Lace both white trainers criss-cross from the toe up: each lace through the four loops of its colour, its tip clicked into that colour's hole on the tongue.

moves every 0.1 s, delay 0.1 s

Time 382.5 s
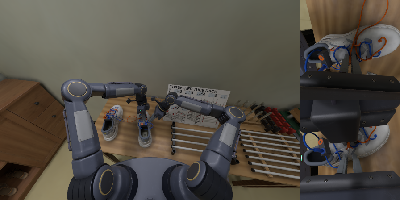C549 R496660338444581484517530594013e599611314 L486659340510594468517530594007e423571316 E500549

R495500498
hold
hold
R500499499500500500487
hold
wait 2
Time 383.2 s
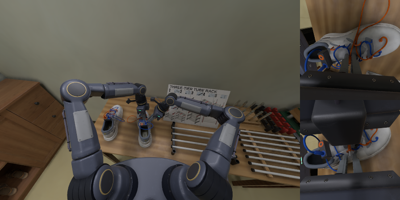C549 R494660338443580485517530594013e599612314 L486659340512594468517530594007e422571316 E500549

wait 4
L500500499500500500510
L500500499500500500506
hold
hold
hold
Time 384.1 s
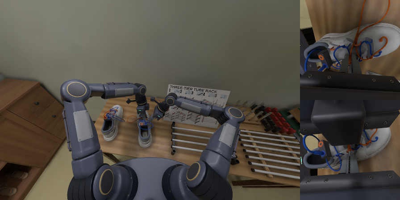C549 R494660338443580485517530594002e599612314 L486659340512594468517530594013e422571316 E500549

hold
R501500499500500499500 L496496501500500498500
R505499499500499497500 L490491503499499495500e484503495
R508498498499498495500 L484491504499498493500e477504492
R509497498499498493500 L481496503499497492500e474505491
R510496498498497490500 L483500501499497492500
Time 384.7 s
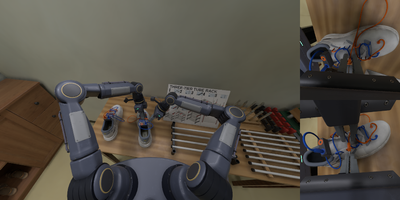C549 R496660338446582484517530594002e599610314 L483656341518593467517530594013e416571314 E500549

R510495499498496488500 L488501499499498494500
R511494499497496486500 L493501499499499496500
R514492500497496485500
R518488500497495485500 L500500499
R524484500498495487500e492482501
